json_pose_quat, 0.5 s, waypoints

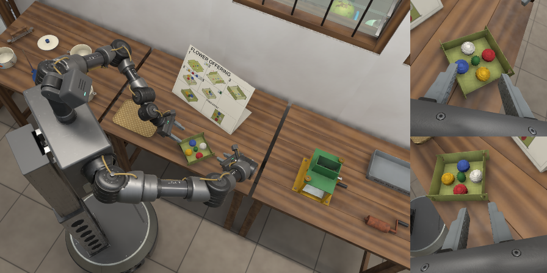R 604 -210 117, -6 74 -67, 100 8 0, 28. L 490 -8 137, 52 -50 -70, -69 -72 0, 60. Base. Camera 24 -808 1768, 30 39 -87, 84 -53 5
{"right": {"position": [0.604, -0.210, 0.117], "rotation": [0.299, -0.618, -0.673, -0.276], "gripper": 0.028}, "left": {"position": [0.490, -0.008, 0.137], "rotation": [0.146, 0.855, -0.342, 0.361], "gripper": 0.060}, "base": [0.000, 0.000, 0.000]}

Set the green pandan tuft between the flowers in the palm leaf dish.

{"done": true}
